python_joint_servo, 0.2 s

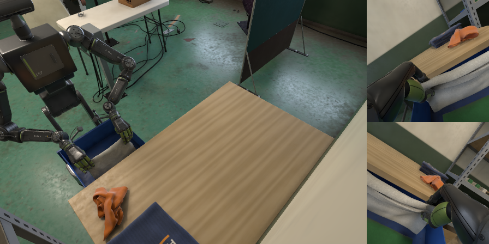R joints 13 25 -45 96 -29 -41 72, 530 -106 807, 49 14 -86, 87 0 49, 2, tips 16 31 124, 21 49 125, 3 46 125, -13 47 122, -28 89 109. L joints 42 37 -87 96 -29 -54 107, 527 112 807, 49 -15 -86, -87 0 -50, 5, tips 15 -33 126, 21 -52 126, 5 -52 126, -12 -44 120, -27 -48 109. Torso joints 475. Base. Camera 1346 -133 1849, -50 42 -76, 68 73 -5
right.servo_j([0.235, 0.434, -0.782, 1.670, -0.503, -0.707, 1.255])
right.gripper.move(0.002)
right.move_thumb(0.016, 0.031, 0.124)
right.move_index(0.021, 0.049, 0.125)
right.move_middle(0.003, 0.046, 0.125)
right.move_ring(-0.013, 0.047, 0.122)
right.move_little(-0.028, 0.089, 0.109)
left.servo_j([0.728, 0.651, -1.518, 1.682, -0.510, -0.949, 1.875])
left.gripper.move(0.005)
left.move_thumb(0.015, -0.033, 0.126)
left.move_index(0.021, -0.052, 0.126)
left.move_middle(0.005, -0.052, 0.126)
left.move_ring(-0.012, -0.044, 0.120)
left.move_little(-0.027, -0.048, 0.109)
torso.move(0.475)
base.move(0.000, 0.000, 0.000)

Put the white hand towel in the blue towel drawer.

right.servo_j([0.230, 0.419, -0.779, 1.621, -0.513, -0.677, 1.265])
right.gripper.move(0.000)
right.move_thumb(0.019, 0.062, 0.110)
right.move_index(0.019, 0.029, 0.115)
right.move_middle(0.005, 0.037, 0.120)
right.move_ring(-0.012, 0.048, 0.122)
right.move_little(-0.028, 0.088, 0.110)
left.servo_j([0.715, 0.631, -1.515, 1.631, -0.503, -0.917, 1.882])
left.gripper.move(0.000)
left.move_thumb(0.019, -0.073, 0.107)
left.move_index(0.019, -0.031, 0.117)
left.move_middle(0.005, -0.041, 0.120)
